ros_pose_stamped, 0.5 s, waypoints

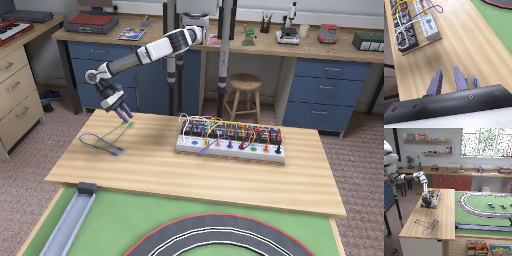R 741 -216 153, 10 60 -80, 98 -18 -1, 28. Base. Camera 1780 203 890, -80 -11 -58, -15 99 2
pose: {position: {x: 0.7409, y: -0.2160, z: 0.1526}, orientation: {x: -0.729, y: -0.606, z: -0.241, w: 0.209}}
gripper: {position: 0.0277}
base: {forward: 0.0000, left: 0.0000, turn_left: 0.000}

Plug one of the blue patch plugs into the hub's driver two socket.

pose: {position: {x: 0.7656, y: -0.2872, z: 0.0510}, orientation: {x: -0.762, y: -0.521, z: -0.317, w: 0.220}}
base: {forward: 0.0000, left: 0.0001, turn_left: 0.000}
